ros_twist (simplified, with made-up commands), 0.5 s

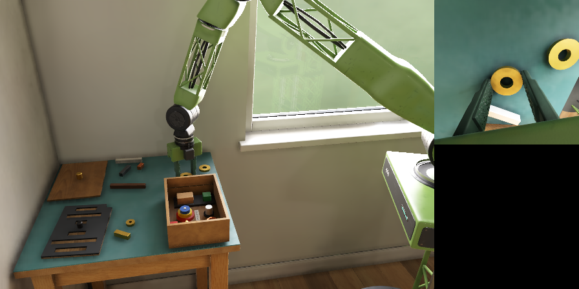R 829 -95 4, 0 0 -100, -75 -66 0, 48. Base. Camera 494 939 681, 19 -87 -45, -98 -21 0

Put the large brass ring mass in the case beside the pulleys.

twist: {linear: {x: -0.004, y: 0.013, z: 0.058}, angular: {x: 0.00, y: 0.00, z: -0.03}}
gripper: {position: 0.039}
cmd_vel: {linear: {x: 0.000, y: 0.000}, angular: {z: 0.000}}
